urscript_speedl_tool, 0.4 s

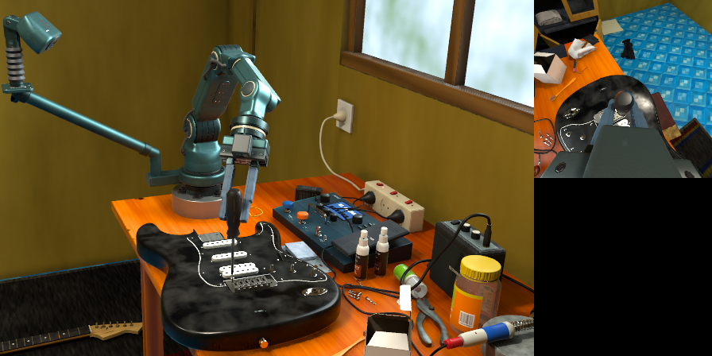R -43 460 1089, -13 78 -62, -98 -1 20, 25. Camera 1359, 1 34 94, 100 -3 0

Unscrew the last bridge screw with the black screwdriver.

speedl(in_tool([0.000, -0.002, 0.002, -0.48, 0.02, 0.58]), a=5)
rq_move(255)
